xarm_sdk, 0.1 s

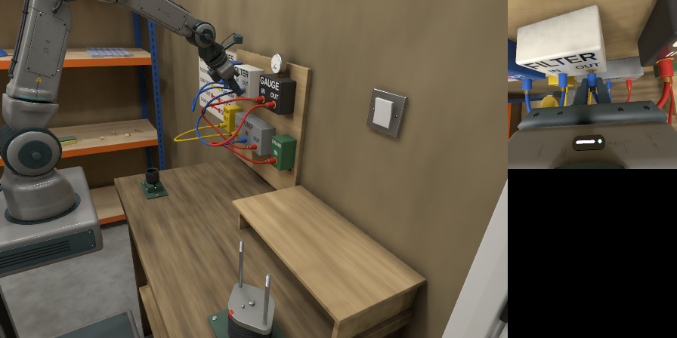R 654 95 333, 61 12 -78, -3 -98 -18, 15. Camera 127 -888 582, 47 77 -43, 86 -51 5
arm.set_servo_cartesian([654.0, 95.2, 333.0, -167.4, -36.7, -9.4])
arm.set_gripper_position(119)

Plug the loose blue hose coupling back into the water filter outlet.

arm.set_servo_cartesian([655.8, 95.8, 331.9, -167.2, -36.7, -9.6])
arm.set_gripper_position(1)
